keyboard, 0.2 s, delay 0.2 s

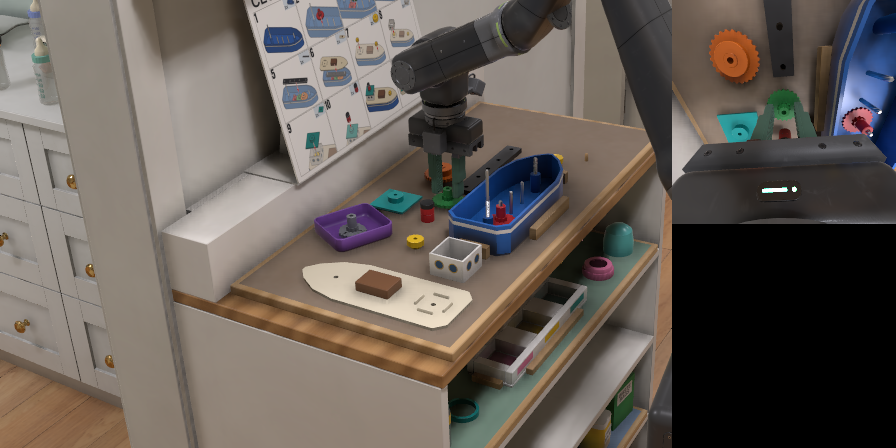R 117 809 1625, 0 100 0, 82 0 -57, 28. Base. Camera 857, -4 47 88, 100 8 0

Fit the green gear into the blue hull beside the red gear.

> x28
